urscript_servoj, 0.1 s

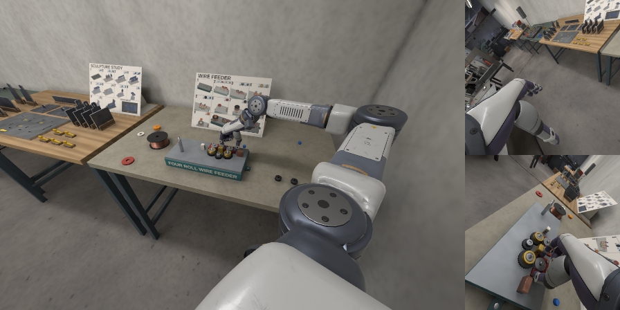R joints 80 101 -85 101 107 -50 -26, 441 -528 75, 2 2 -100, 94 33 2, 21, tips 15 22 124, 17 71 126, 7 45 63, -10 43 56, -22 42 51. L joints 154 38 -111 51 108 -100 11, 515 366 574, 0 0 -100, -100 0 0, 96, tips 15 12 123, 21 -106 124, 4 -106 125, -13 -107 122, -28 -104 102. Torso joints 634. Base. Head -55 40. Camera 100 -70 506, 45 -63 -64, -81 -58 0
servoj([1.3996, 1.7643, -1.4829, 1.7666, 1.8748, -0.8694, -0.4484]) # right
rq_move(200) # right
set_thumb([0.015, 0.022, 0.124]) # right
set_index([0.017, 0.071, 0.126]) # right
set_middle([0.007, 0.045, 0.063]) # right
set_ring([-0.010, 0.043, 0.056]) # right
set_little([-0.022, 0.042, 0.051]) # right
servoj([2.6838, 0.6700, -1.9332, 0.8954, 1.8912, -1.7498, 0.1886]) # left
rq_move(0) # left
set_thumb([0.015, 0.012, 0.123]) # left
set_index([0.021, -0.106, 0.124]) # left
set_middle([0.004, -0.106, 0.125]) # left
set_ring([-0.013, -0.107, 0.122]) # left
set_little([-0.028, -0.104, 0.102]) # left
set_torso([0.634])
set_base([0.000, 0.000, 0.0000])
set_head([-0.9512, 0.6914])

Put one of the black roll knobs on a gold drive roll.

servoj([1.4447, 1.8075, -1.4337, 1.7801, 1.9253, -0.9826, -0.5127]) # right
rq_move(199) # right
set_thumb([0.015, 0.023, 0.124]) # right
set_index([0.016, 0.071, 0.126]) # right
set_middle([0.007, 0.045, 0.062]) # right
set_ring([-0.011, 0.043, 0.056]) # right
servoj([2.6854, 0.6722, -1.9331, 0.8990, 1.8911, -1.7500, 0.1900]) # left
set_head([-0.9502, 0.6905])
